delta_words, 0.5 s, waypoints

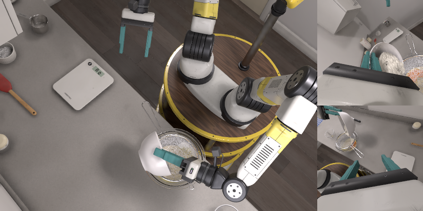R 15 1005 710, -7 76 -64, -99 0 11, 80. L 108 1025 337, -86 23 46, 42 84 36, 7. Camera 1308, 9 89 44, 99 -10 0

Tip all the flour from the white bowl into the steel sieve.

R right 0 L right 37 up 5 away 13 tipnear 4 tipleft 14 close 7
